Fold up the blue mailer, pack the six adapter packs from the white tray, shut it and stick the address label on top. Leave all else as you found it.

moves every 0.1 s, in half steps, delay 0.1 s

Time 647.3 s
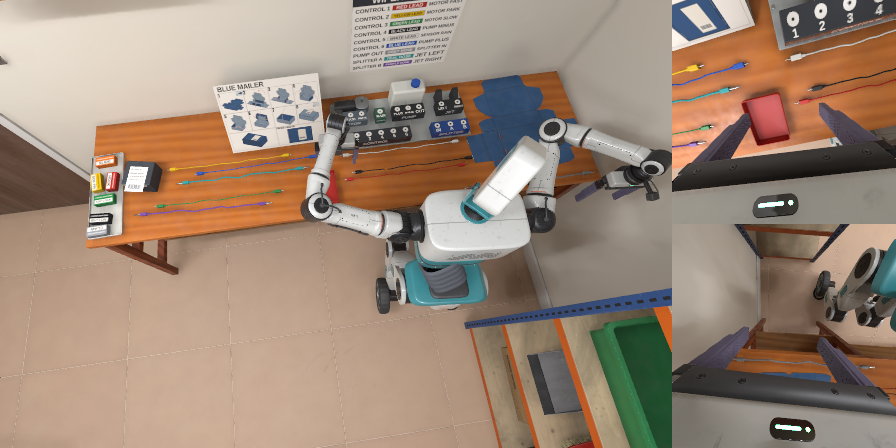C571 R740803380500600500400500495128e690767426 L501820427500600500600500505128e485758354

hold
R500496500 L500496500
R500482500e500482500 L500482500e500482500
R500466500e500466500 L500466500e500464500
R500454500e500456500 L500454500e500456500
R500448500e500452497 L500448500e503454500
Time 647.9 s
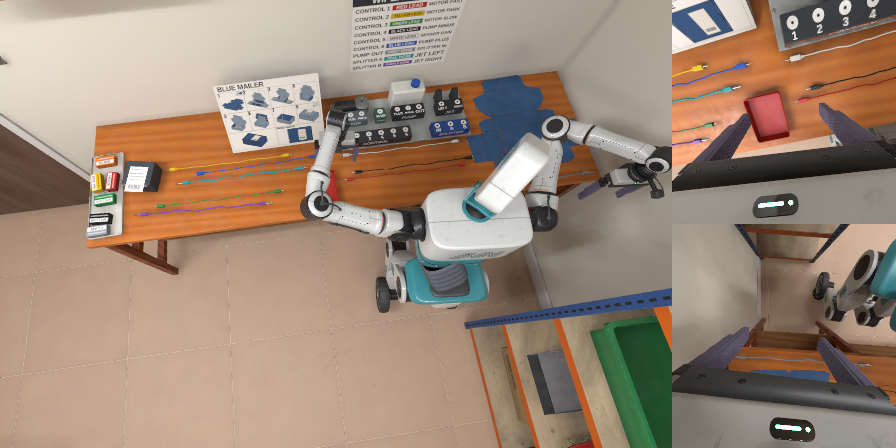C571 R740798380500600500400500495128e690763426 L501815427500600500600500505128e485754354

R500454500e500456497 L500454500e503458500
R500464500e500464500 L500462500e500464500
R500466500e501464502 L500466500e498464501
R500462500e500460500 L500462500e500460500
R500464500e500462500 L500466500e500462500
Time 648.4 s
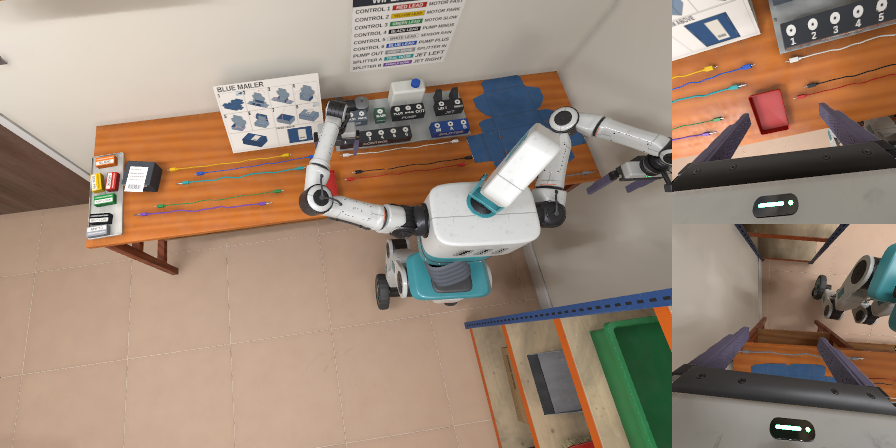C571 R740786380500600500400500495128e691752426 L501803427500600500600500505128e485743354

R500476500e500472503 L500476500e497470500
hold
hold
hold
hold
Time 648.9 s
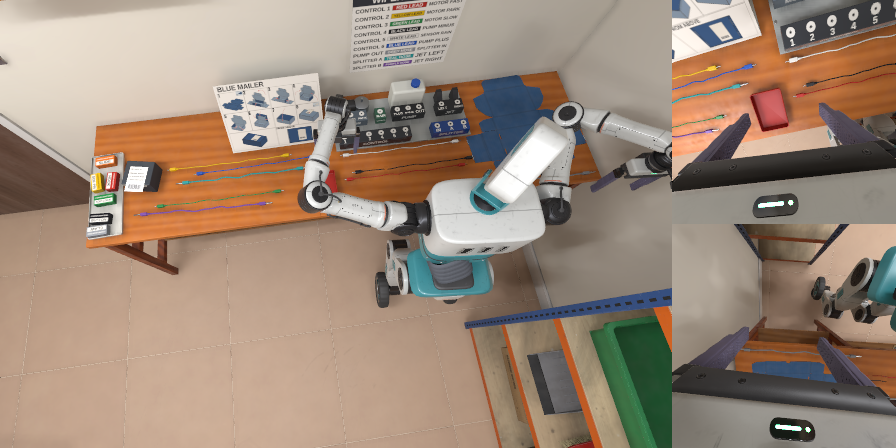C571 R740782380500600500400500495128e691746426 L501799427501600500600499505128e485737354

hold
hold
L499500498
L498502497500498497500
L495506496502494496500
L494508495502492493500e493512488
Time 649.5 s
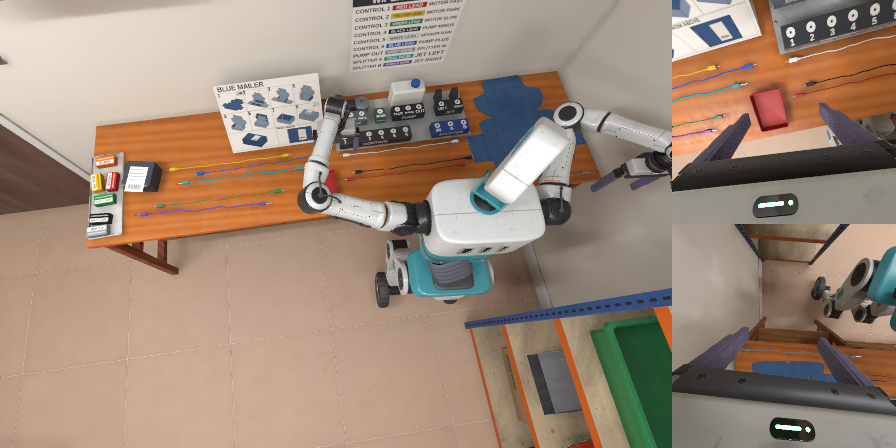C571 R740782380500600500400500495128e691746426 L501799427502600501600498506128e484738353

L495510494501490492500e494512485
L495512494503488490500e491520484
L495516494503488488500e488528484
L498520494504486485500e487536482
L502522496503486483500e488538484
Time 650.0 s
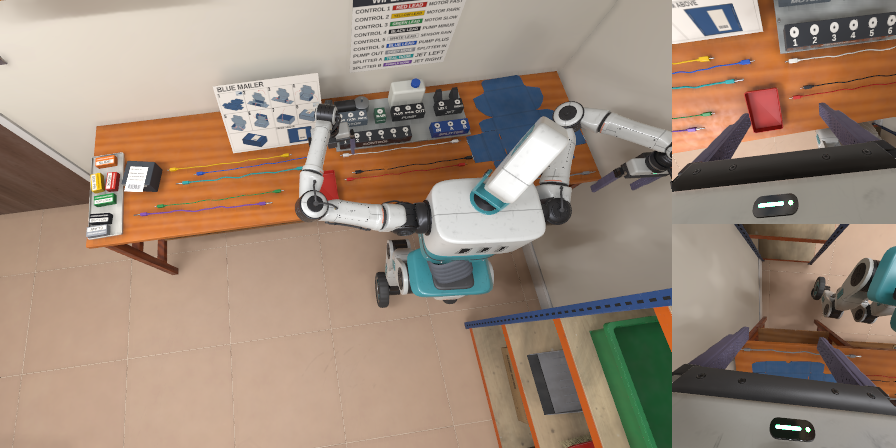C571 R740782380500600500400500495128e691746426 L499802425511599504598488516128e482743349

L507526500501486482500e488542487
L514528502502486479500e487550489
L522530506502488479500e488554494
L533532511501490477500e490556500
L541532515499492476500e491560509
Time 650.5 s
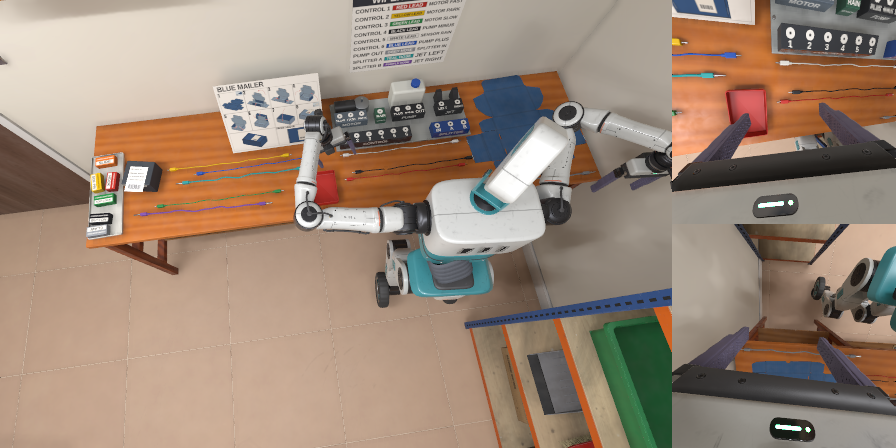C571 R740782380500600500400500495128e691746426 L505811426532594509590467529128e478759346

L550530521501494474500e493560518
L562528527499496476500e497562522
Re502498499 L574524530498500477500e500558537
L582518534499504478500e503548545
L594510538499506478500e508548558
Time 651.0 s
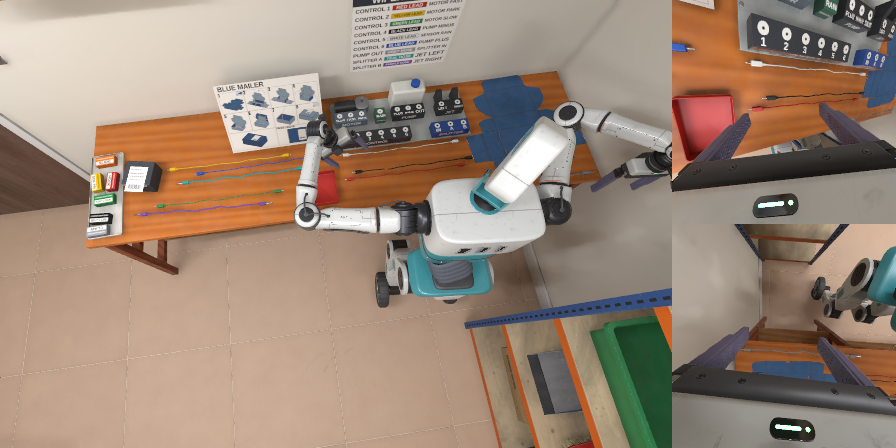C571 R740782380500600500400500495128e691746426 L522818433552585509580448531128e477775354

L600504536496508481500e512540563
L601498533497512485500e515526568
L603492529497514490500e520514575
L602488524496516495500e523504575
L601486520497518500500e527494577
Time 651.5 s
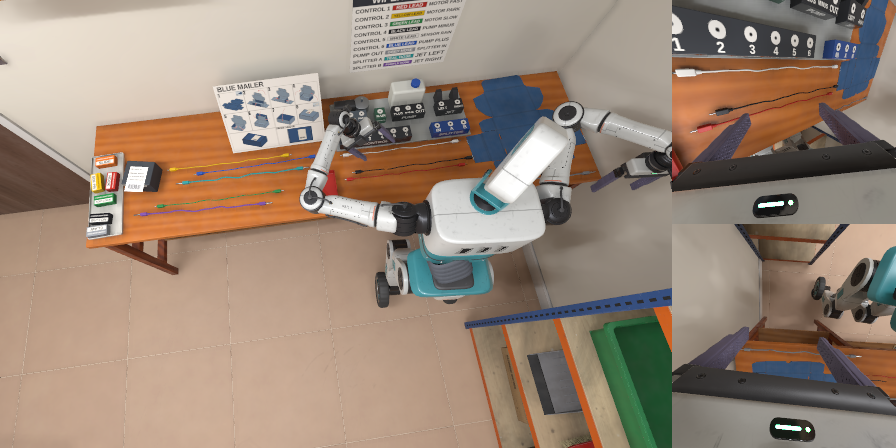C571 R740782380500600500400500495128e691746426 L548818441562579499576440525128e481782370

L595484515497518502500e530484575
L589484509498516507500e532472571
L581484505501516512500e535458568
L573486501502516516500e537450564
L562488500501512519500e543446558
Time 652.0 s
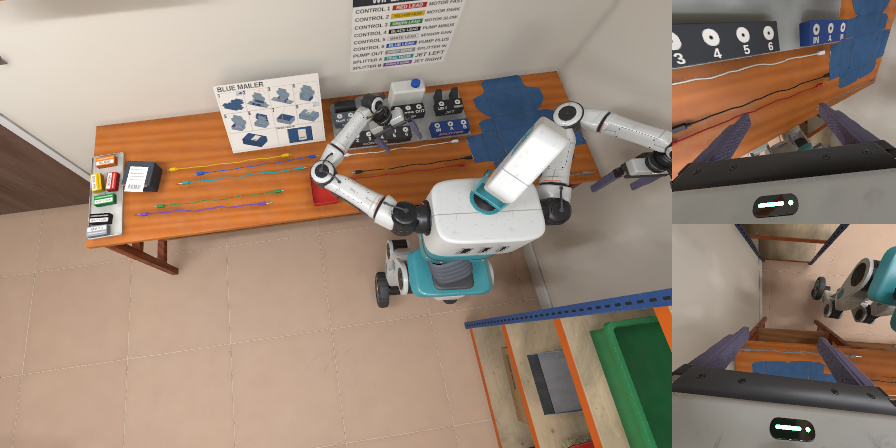C571 R740782380500600500400500495128e691746426 L574813444553584487585449511128e493773395

L550490501503510520500e540444548
L538492502504510522500e542432541
L528494502505506524500e541434532
L520492503506504525500e539436523
L510494503509502526500e541436519
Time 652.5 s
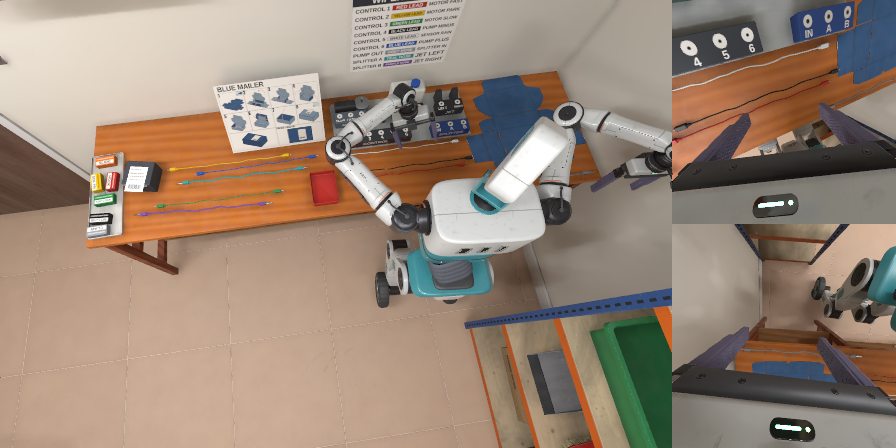C571 R740782380500600500400500495128e691746426 L584811444534593487594466504128e502759404

L502494506508500524500e537436510
L499494508508500521500e535444507
L494492509508498521500e532450504
L491492509507498520500e530454500
L489492508507498517500e525460497
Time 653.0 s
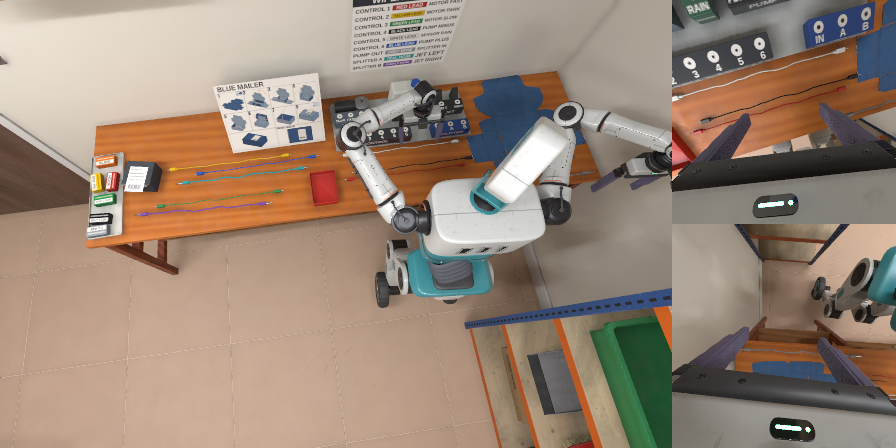C571 R740782380500600500400500495128e691746426 L583809446511599495599490503128e514740407

L489494508508498514500e521466495
L490494507507496512500e519472496
L492494506504498509500e515478497
L494496505502498506500e509486499
Le504494499
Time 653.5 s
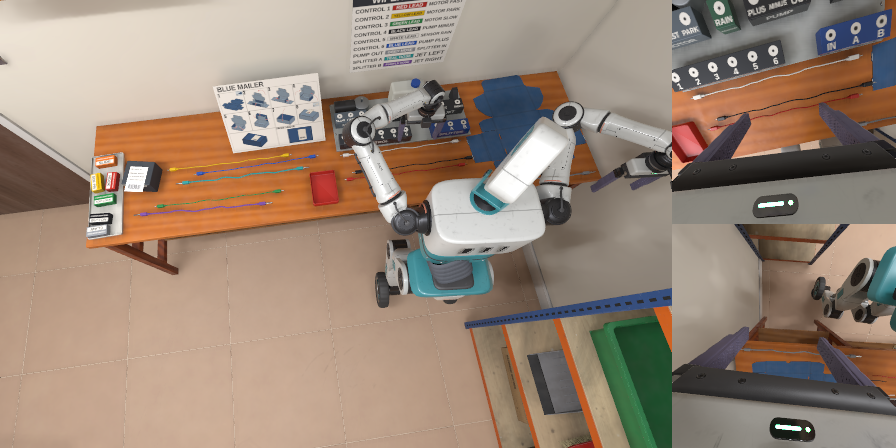C571 R740782380500600500400500495128e691746426 L581808448501600500600499504128e518734406

hold
hold
hold
R511494482482498496460e482496503
R523486463464496492460e469498505
R530476453452494488460e475522511
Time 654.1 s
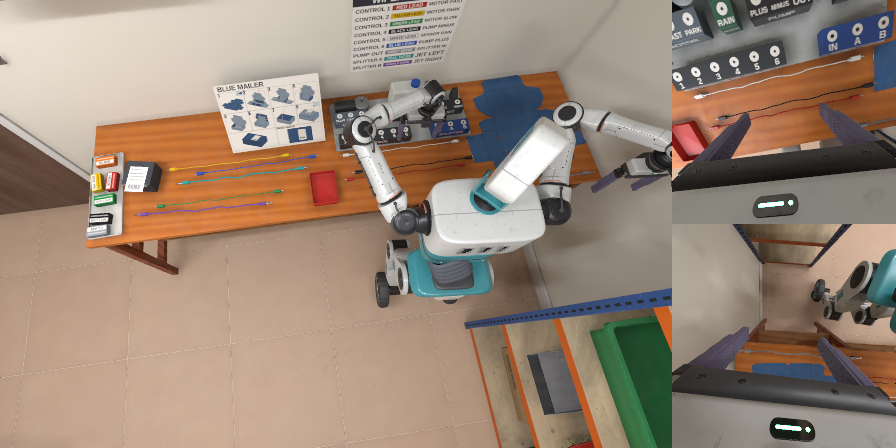C571 R742781377502600491400501494128e687745427 L581808448500600500600500505128e518733406

R534466448442494488460e490554517
R535448450432494488460
R533432454425494488460
R528414464417494489469
R523398481413496489500
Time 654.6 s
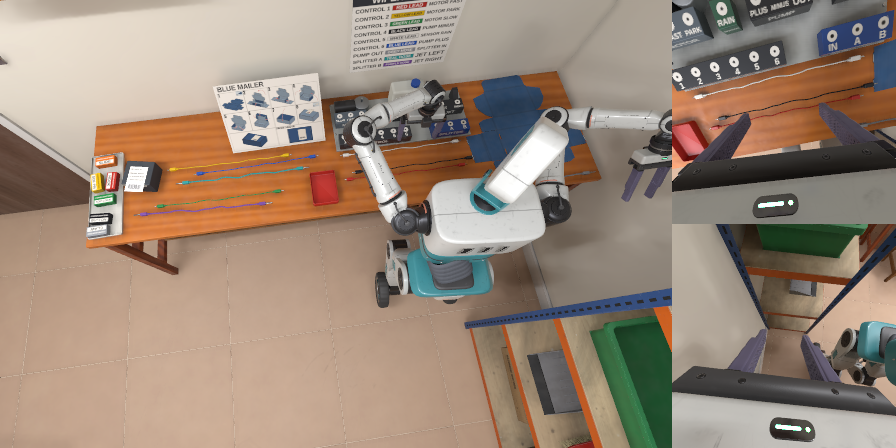C571 R751767364514575436401505486045e687765431 L581808448500600500600500505128e518733406

R514392502414498491500
R504394522415502493500
R495400541421506493500
R488406558422508492500
R476412579422512492500
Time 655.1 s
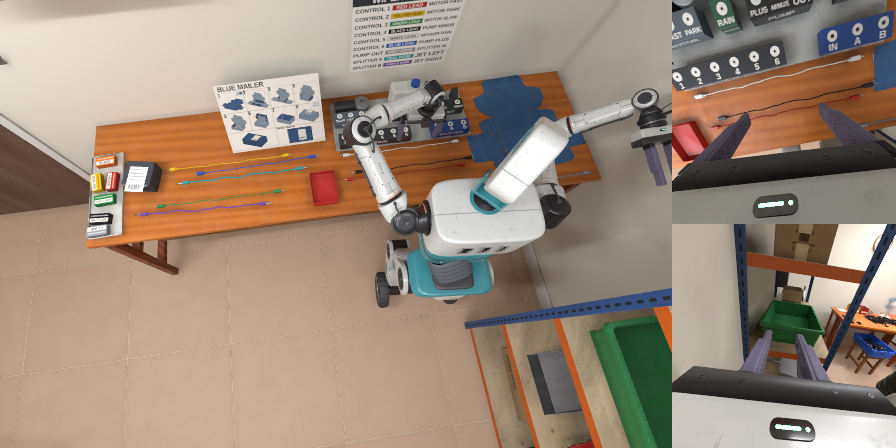C571 R753739369516507401401500484045e690790428 L581808448500600500600500505128e518733406

R466420596423516490500e516578468
R458434608426518487500
R451452613431520484500
R447470613439520480500
R442486614445522479500
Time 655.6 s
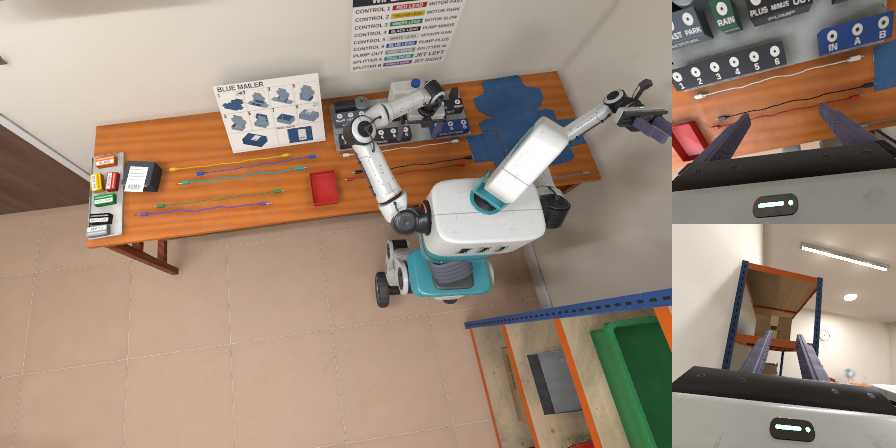C571 R743721394500446416400503498045e694806420 L581808448500600500600500505128e518733406

R434500613447524475500
R427514613449524471500
R420528611454524464500e535530460
R415542604459524458500e538520464
R411554592465524452500e543512464
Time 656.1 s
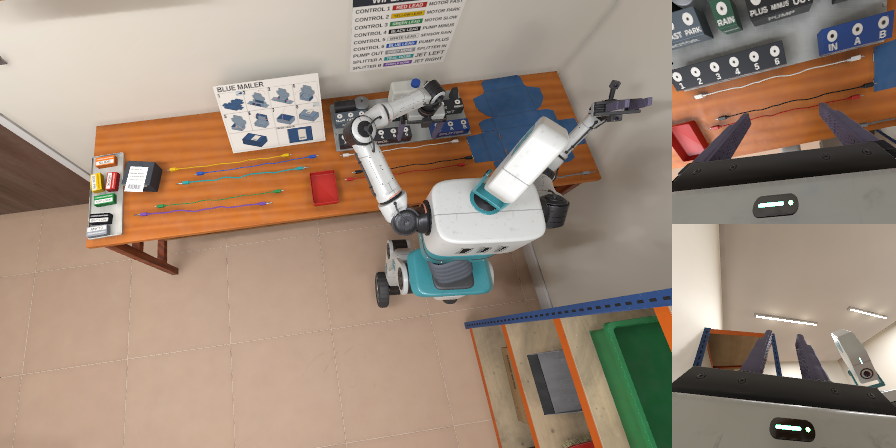C571 R723724429464416459407535512045e705819407 L581808448500600500600500505128e518733406

R407562580469522448500
R407572566476518441500
R406580554482514434500
R410582536488510427500
R420584519495506422500
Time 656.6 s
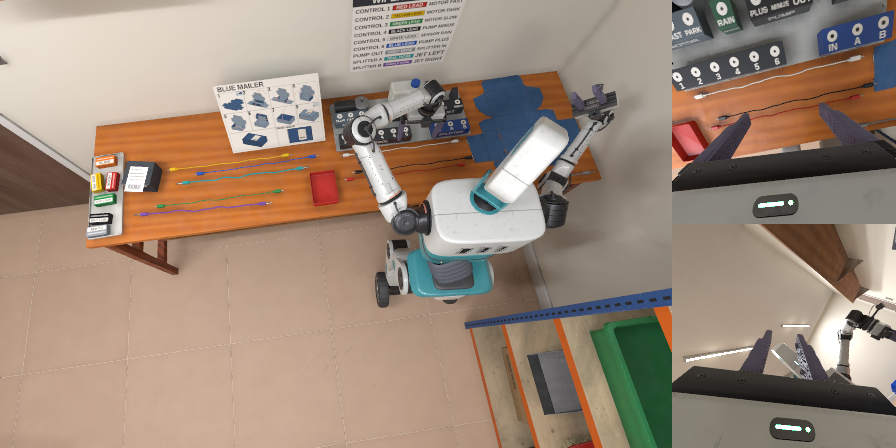C571 R698743448419442487441580512045e718816400 L581808448500600500600500505128e518733406

R434580504501504417500e566438489
R449574495505502415500e582416480
R469564488507500415500e584396473
R487556485507500418500e571386475
R499546488509502421500e551390482
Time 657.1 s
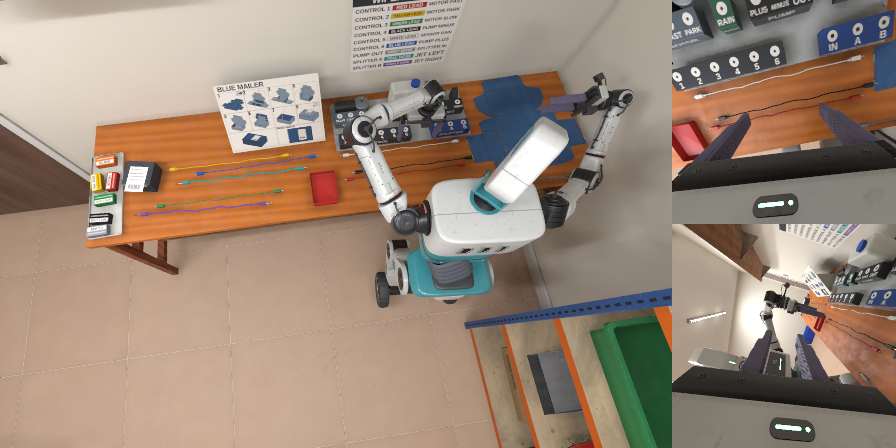C571 R684762449401507489506599513045e734799396 L581808448500600500600500505128e518733406

R506538495509504424500e533396491
R505534506507506428500e512412506
R501532514505510432500e497430517
R490534527506512436500e486438525 Le500500500
R483538535503510440500e478440531 Le500500500
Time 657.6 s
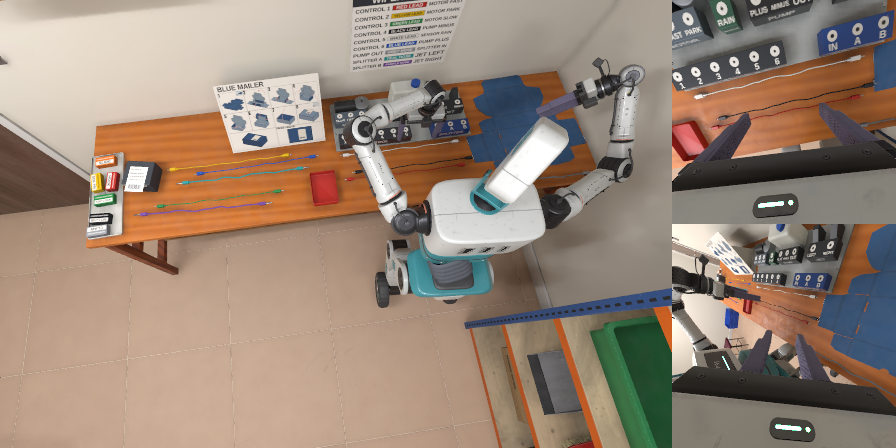C571 R684774450434575497574566516045e740770397 L581808448500600500600500505128e519733406

R475550541503510446500e472446536
R473562544502510449500e466450538
R476578545502508452500e464464536
R481588541500508456500e460474540
R490590534499508461500e465488533
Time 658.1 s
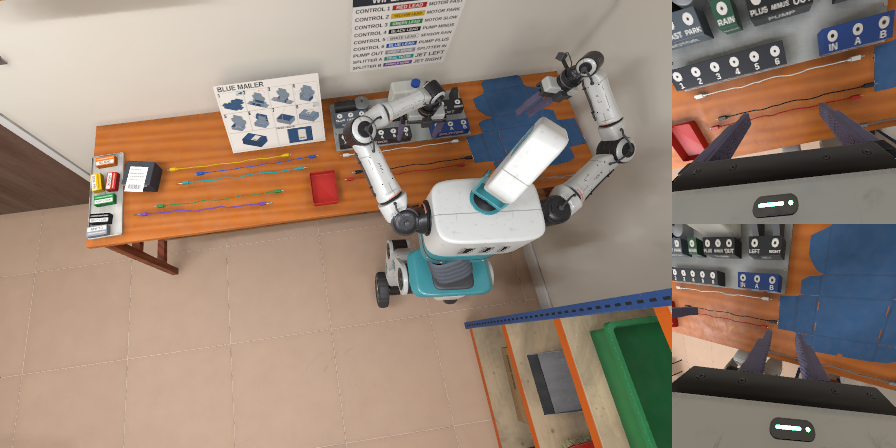C571 R678789461474597501596526509045e733760405 L581808448500600500600500505128e519733406

R500580527499506468500
R503558518500502480500
R503536510500502490500
R502516503
R500504500500500497500
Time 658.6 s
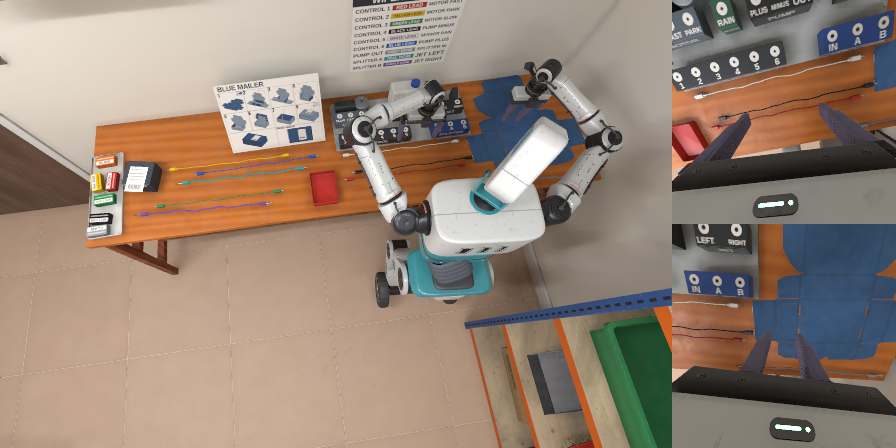C571 R677807467499600500600501504045e725760413 L581808448500600500600500505128e518733406

hold
hold
hold
B500500504
B500500511
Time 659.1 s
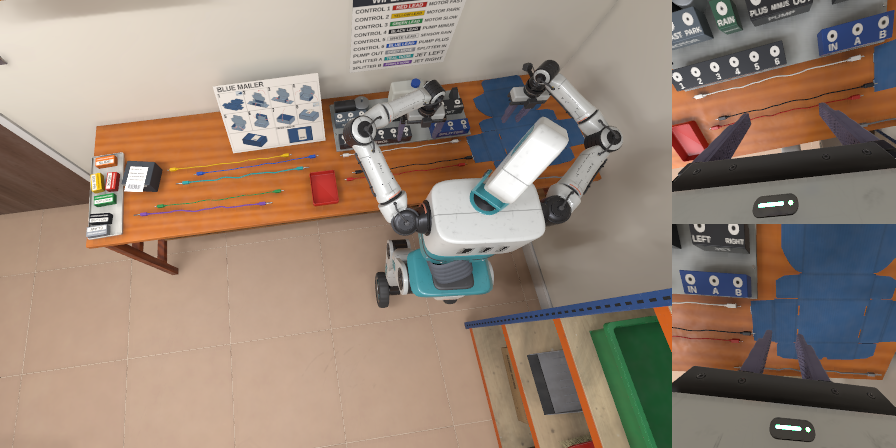C571 R677807468500600500600500505045e725760413 L580808448500600500600500505128e518733406

B500500518
B500500526
B500500533
R498500501 L497500500 B500500540
B500500546
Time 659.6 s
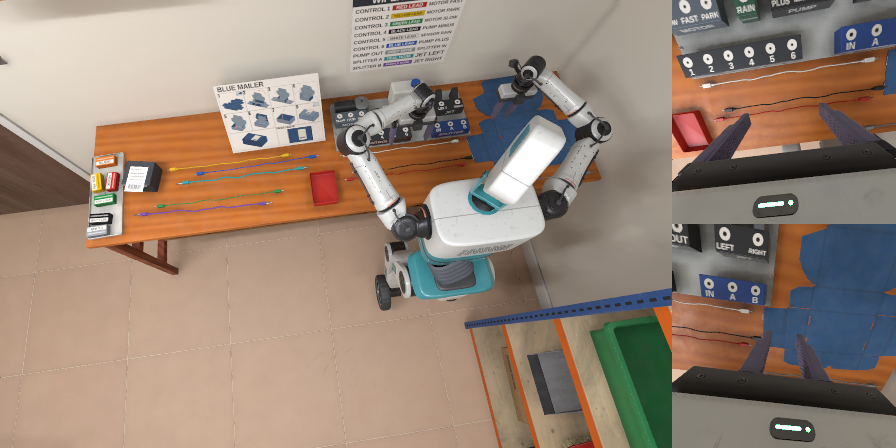C571 R665807473500600500599500514045e719760421 L571808444500600500599500514128e513733398

B500500553
R499500498 B500500558
B500500563
B500500568
R498500501 L499500498 B499500572
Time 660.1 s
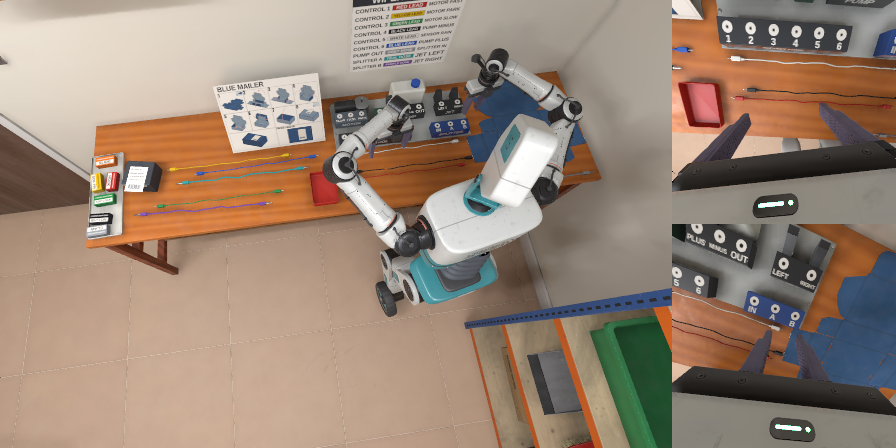C571 R634807480500600500594500535045e699760441 L549808432500600500593500536128e503733375

B499500575
B500500578
B500500580
B500500582
B500500583
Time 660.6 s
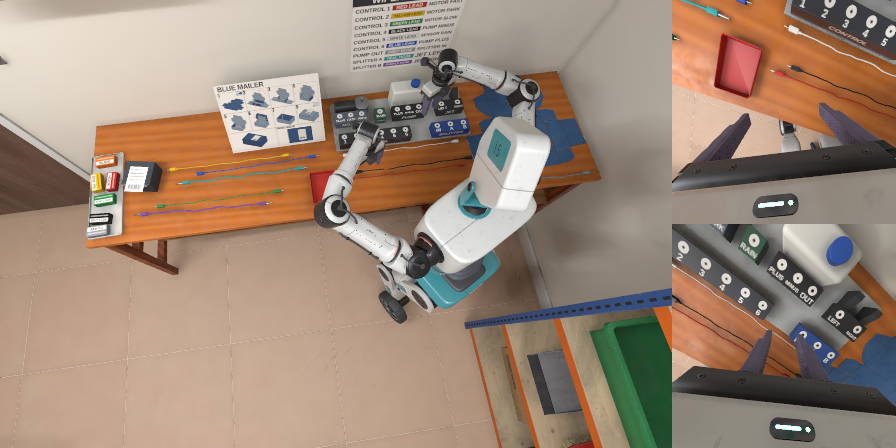C571 R592808479500600500579500561045e666760461 L524808407500600500579500562128e497733341

B500500582
B500500581
B500500580
B500500578
B500500575
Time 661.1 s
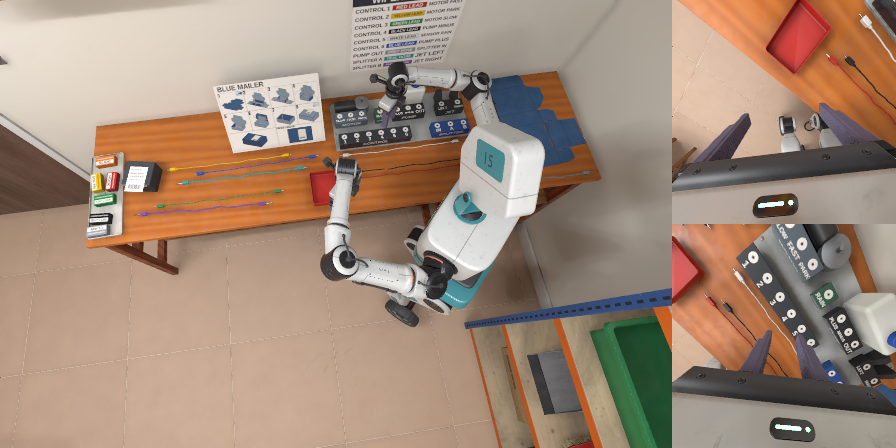C571 R549808465500600500556499583045e625760470 L507808376500600500556500583128e502733304

B500500571
B499500567
B499500563
B500500558
R501500502498500501500 B500500552
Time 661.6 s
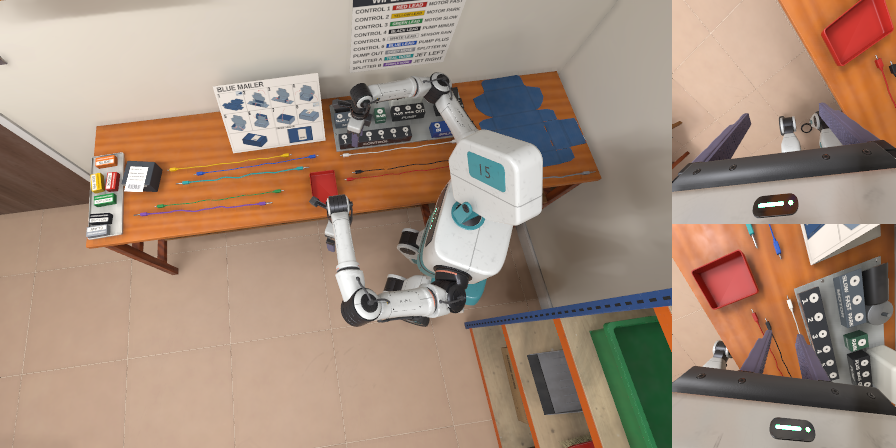C571 R517807441500600501531499595045e585760467 L502808344500600500531500595128e519733271

L500500503 B500500545
B500500539
B500500532
R500500500 B500500525
B500500517
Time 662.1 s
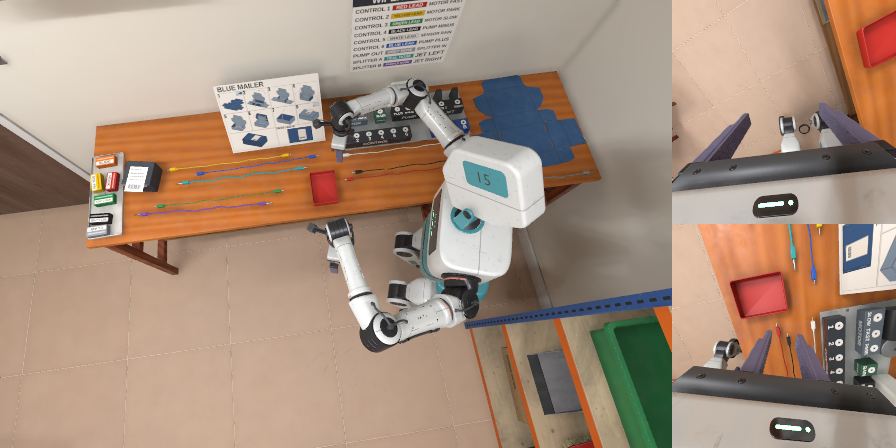C571 R504807428500600500518500598045e569760462 L502808329500600500518500598128e528733260

R502500503 L500500503 B500500510
B497500506
B487500514
B471499528
R504496495 L505498496 B458498542
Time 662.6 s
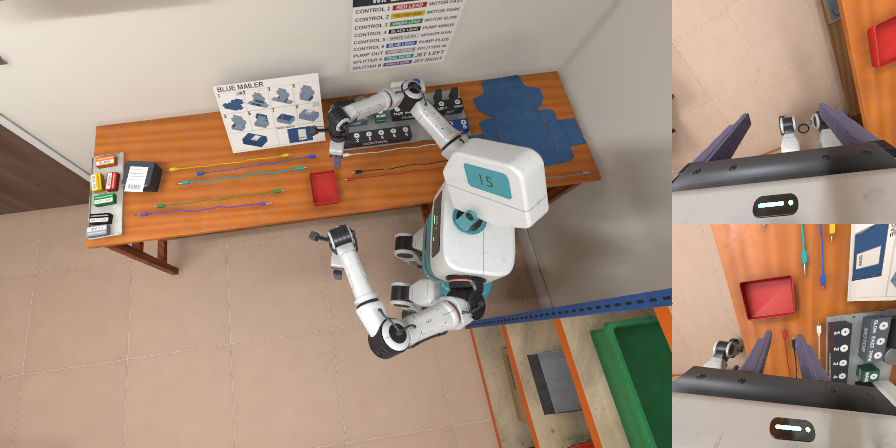C571 R504808420500600500511500599045e566760458 L508808321501600500511500599128e540733253

R504496495 L506496495 B453498547
B456499543
B468499532
L497502502 B485499516
R496502505
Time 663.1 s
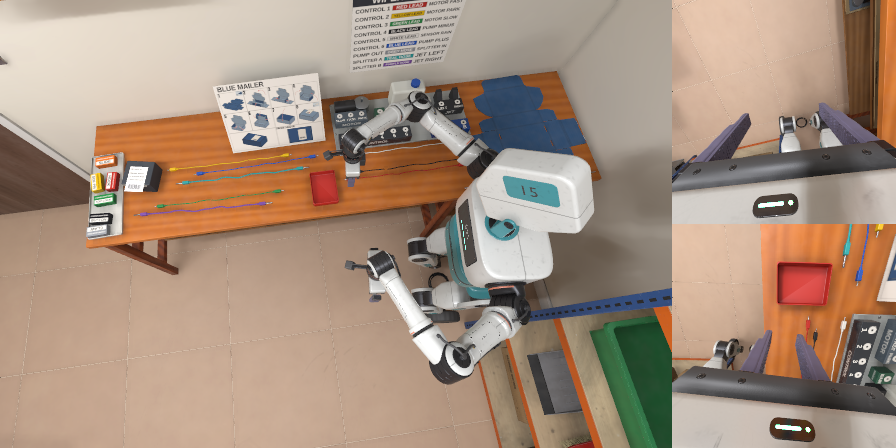C571 R515807402500600500498500600045e570760449 L532807305500600500498500600128e570733242

hold
L498500501
hold
hold
hold
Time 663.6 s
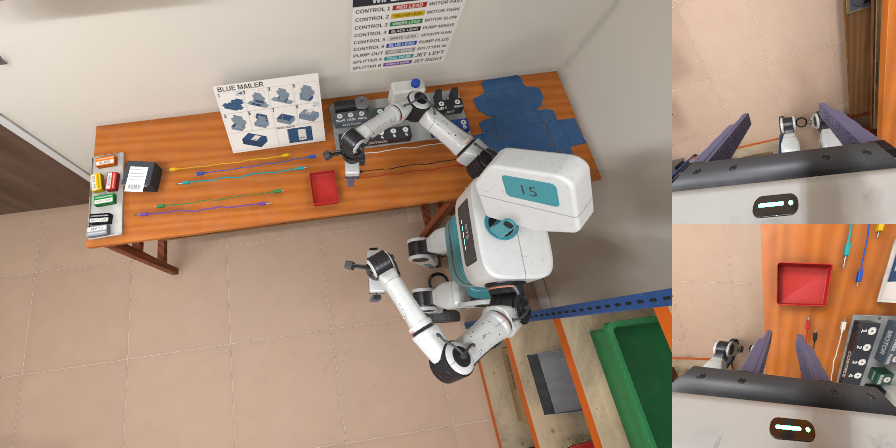C571 R514807403500600500498500600045e570760449 L531808305500600500498500600128e571733242

B500500499
B500500495
B500500490
B500500483
B500500477
R501500502 B500500471
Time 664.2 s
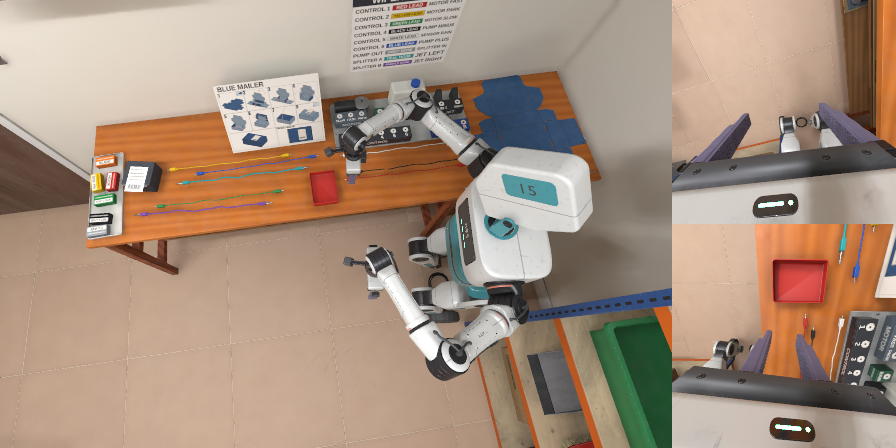C571 R516807407500600500502500600045e575760452 L529808310500600500502500600128e566733245

B500500465
R501500502 L500500503 B500500459
B500500454
B500500449
B500500444
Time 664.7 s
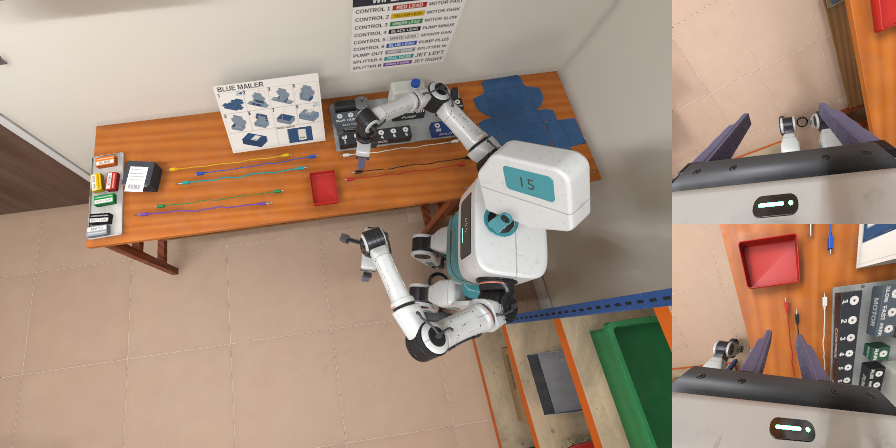C571 R529807426500600500517500599045e595760461 L526808327500600500517500599128e552733259

R501500502 B500500439
B500500435
B500500431
B500500428
B500500425
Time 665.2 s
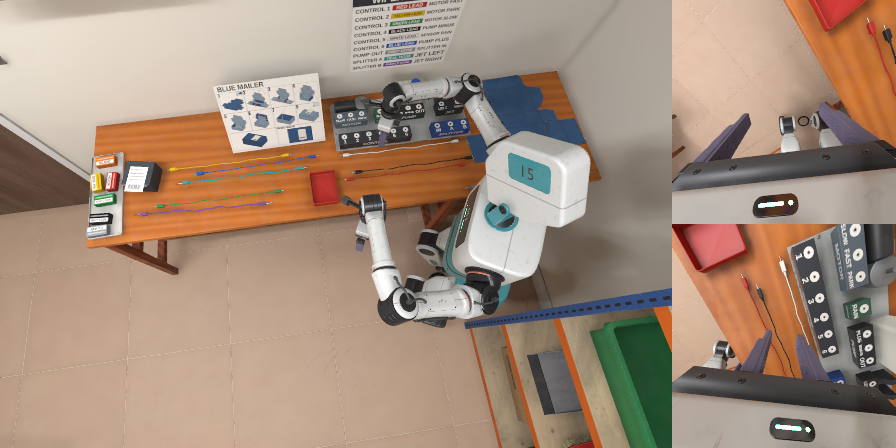C571 R554807451500600500541500591045e628760469 L528808355500600500541500591128e535733284

B500500422
B500500420
B500500419
B500500417
L501500502 B500500416
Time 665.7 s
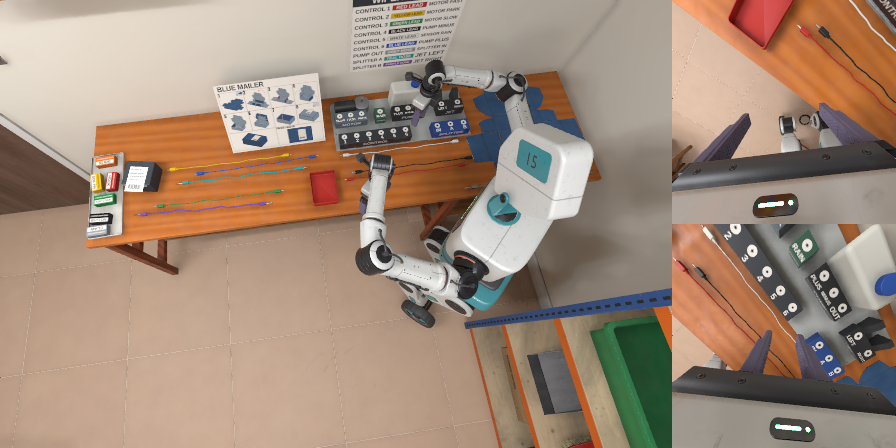C571 R592807471500600500566500575045e669760466 L538808389500600500566500575128e524733319

B500500416
B500500416
B500500417
B500500418
B500500420
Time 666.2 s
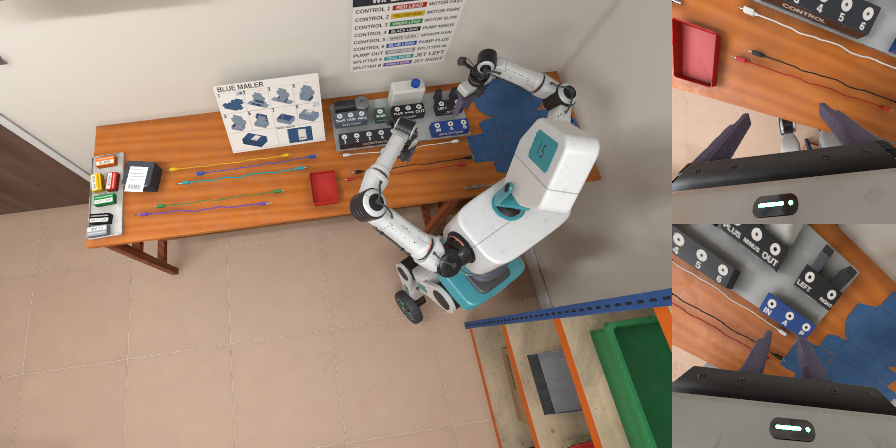C571 R633807480500600500585500553045e701760455 L558808416500600500585500553128e523733349

B500500421
B500500424
B500500427
B500500430
B500500433
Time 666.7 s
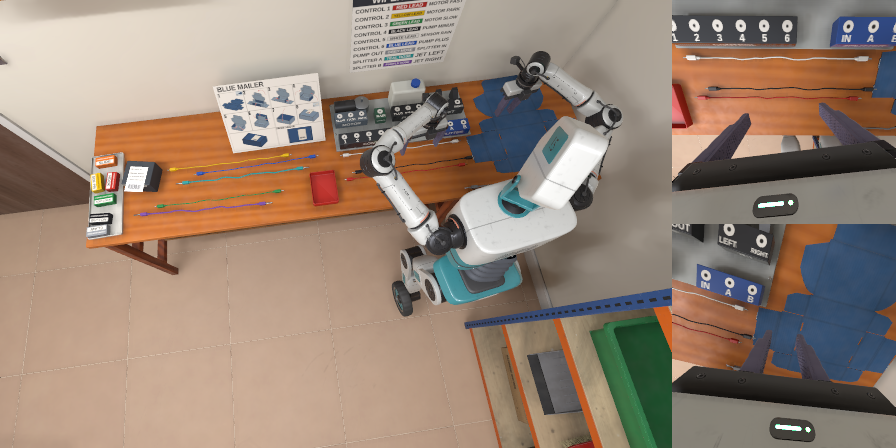C571 R679807474500600500597500522045e738760426 L587808438500600500597500523128e535733389

B500500438
L497500500 B500500443
B500500447
B500500452
B500500457
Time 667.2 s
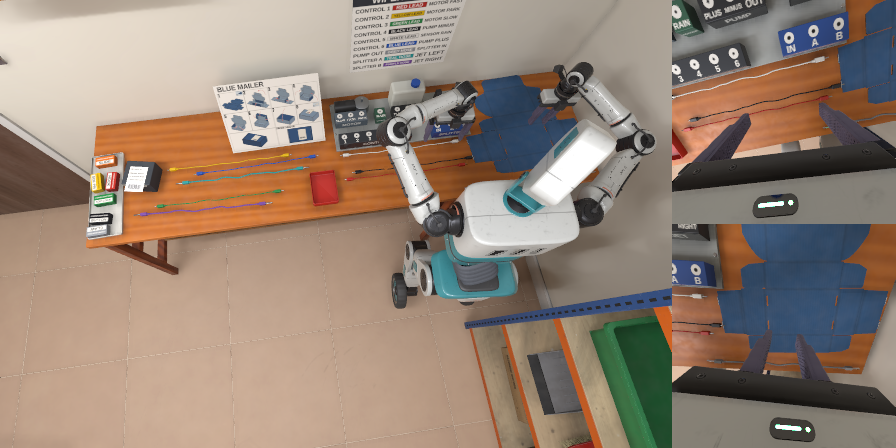C571 R706807464500600500600500502045e753760407 L609808447500600500600500502128e546733407

R498500501 B500500463
B500500469
B500500475
B500500480
B500500486
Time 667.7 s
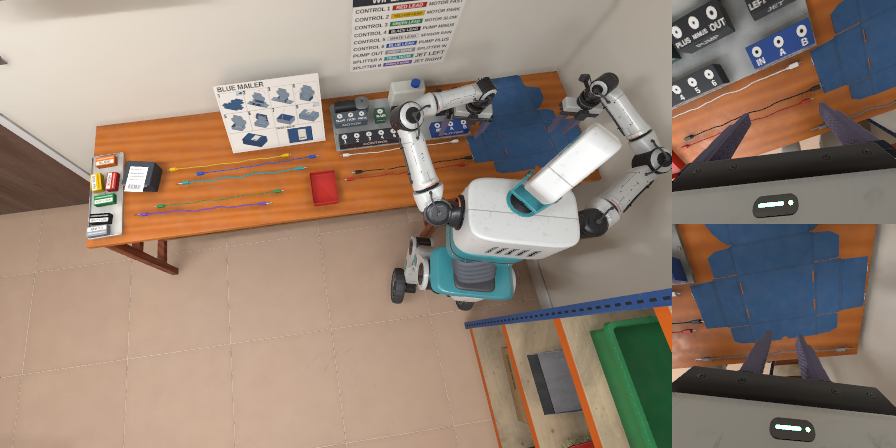C571 R724807453500600500599500488045e762760390 L625808450500600500599500488128e557733420

R498500501 L497500500 B500500493
hold
hold
hold
hold
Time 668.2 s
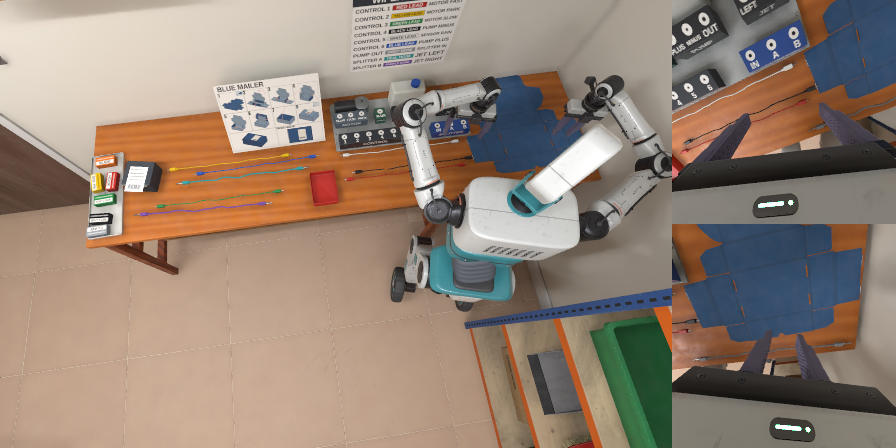C571 R726807452500600500599500486045e762760389 L627808451500600500599500486128e558733421

R528516504501496502500 L531510495500496500460
R559534509500490503500 L563524488500492497460
R581554510499482506500 L587538483499488496460
R587566511499474508500 L597546484501482494460e575508522
R587574511499472508500 L600554481501478492460e580510518
